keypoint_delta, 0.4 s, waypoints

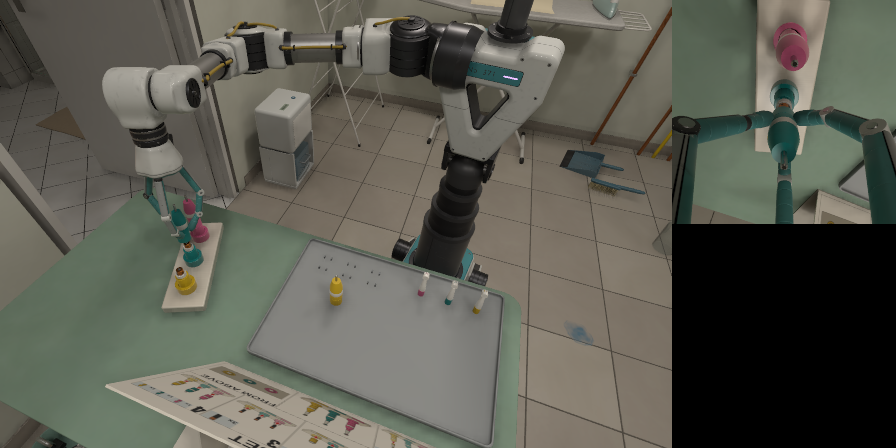R -327 578 538, 2 99 -16, 93 -7 -36, 21, tips 0 -18 199, 15 9 199, -13 8 199. Base. Camera 704, 1 72 69, 100 -1 0

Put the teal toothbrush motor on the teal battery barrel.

R498521499517500499490502510t500523492i469481485m529481484 B500500500
